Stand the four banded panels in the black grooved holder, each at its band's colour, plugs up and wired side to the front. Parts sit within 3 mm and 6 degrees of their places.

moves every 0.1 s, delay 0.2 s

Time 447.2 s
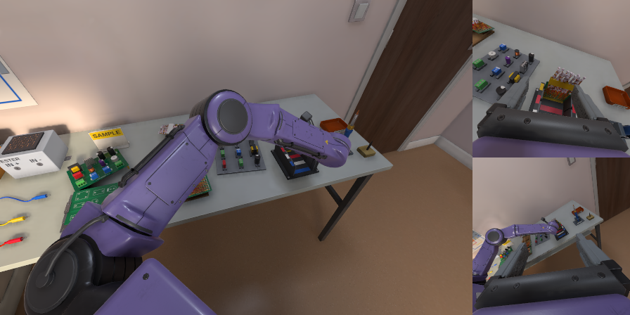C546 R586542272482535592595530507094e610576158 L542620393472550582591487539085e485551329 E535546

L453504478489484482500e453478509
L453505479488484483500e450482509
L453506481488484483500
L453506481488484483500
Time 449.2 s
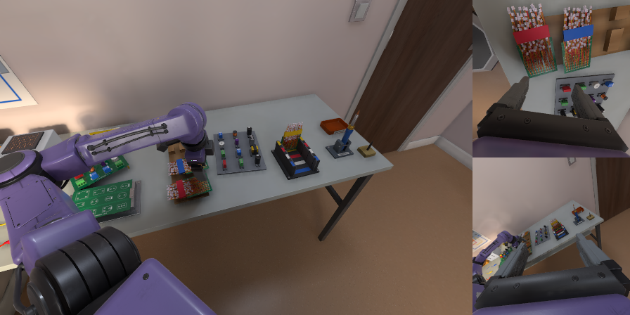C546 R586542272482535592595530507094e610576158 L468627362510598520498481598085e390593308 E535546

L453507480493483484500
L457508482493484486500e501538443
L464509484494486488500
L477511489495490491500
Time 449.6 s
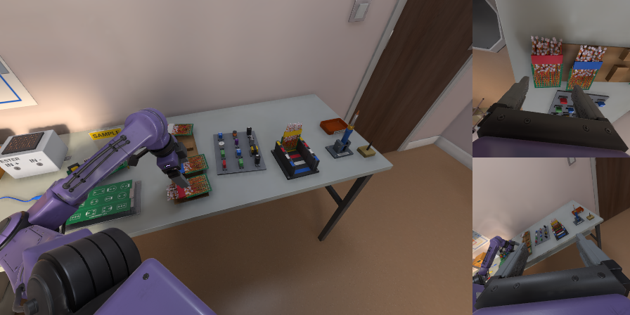C546 R586542272482535592595530507094e610576158 L453629356525596514476492597085e388611287 E535546

L489514494497494495500e502509478
L497513498e499501489
L499510500e496496494
L499505500500499500500
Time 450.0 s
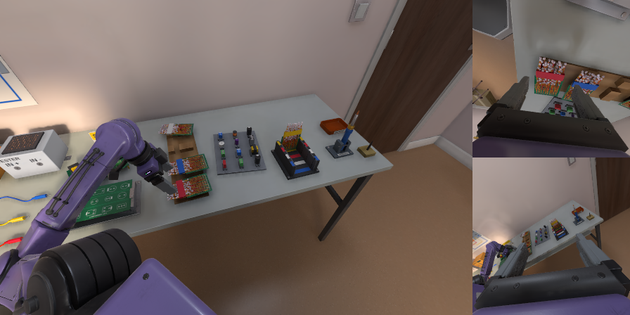C546 R586542272482535592595530507094e610576158 L445633352533593513465499594085e389615278 E535546

hold
L500500500
hold
hold
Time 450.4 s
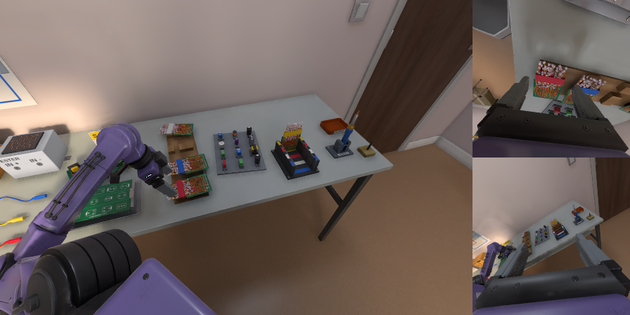C546 R586542272482535592595530507094e610576158 L445634352533593513464500593085e388614278 E535546

hold
L503508501e498498499
L505517501e497495497
L507524502e495493497
L507525503e495492498
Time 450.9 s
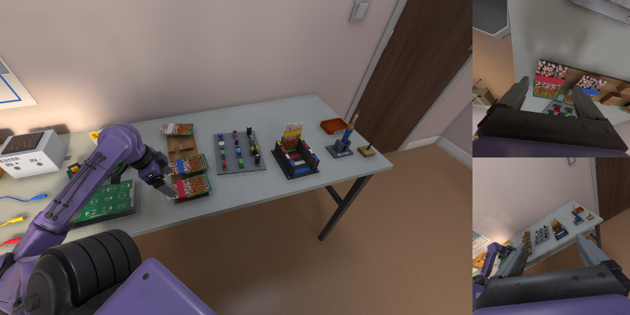C546 R586542272482535592595530507094e610576158 L446636353533593513464500593085e388614278 E535546

L507523503e497495500
L507520502
L506515502
L504510502e499497501
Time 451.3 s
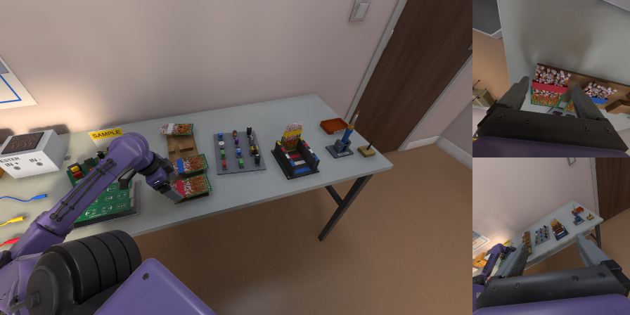C546 R586542272482535592595530507094e610576158 L448644353533594513464500593085e386612277 E535546

L502506501
hold
hold
hold
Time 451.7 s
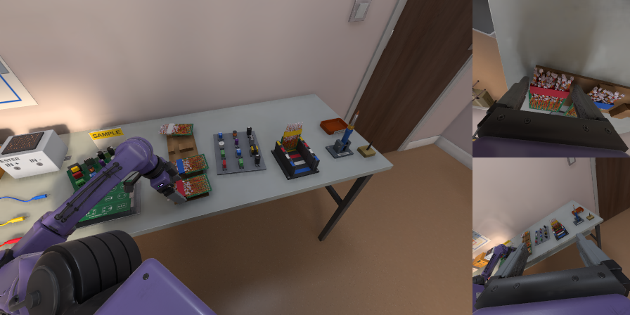C546 R586542272482535592595530507094e610576158 L449647354533593513464500593085e386611277 E535546

L500500500500500500494
hold
L500500500500500500494
hold
L500500500500500500494
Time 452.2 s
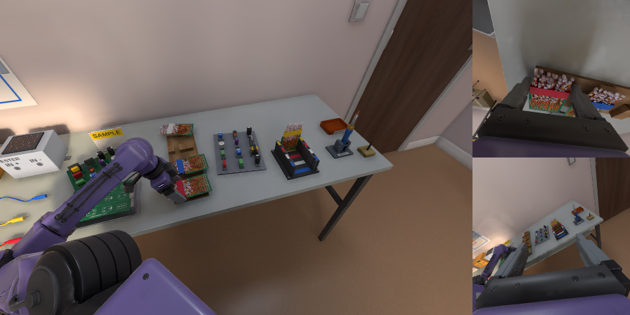C546 R586542272482535592595530507094e610576158 L449647354533593513464500593074e386611277 E535546

hold
L500498500500500500494
L500490500
L501479500501501501500
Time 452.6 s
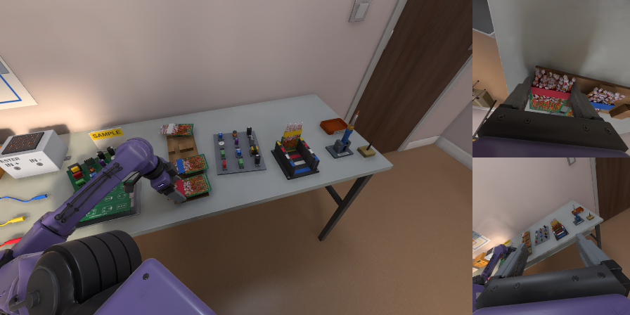C546 R586542272482535592595530507094e610576158 L449647354533593513464500593073e386611277 E535546

L507466503502503503500
L514458507503506507500e494474535
L524457513505510511500e498467552
L531462517506513514500e502458561
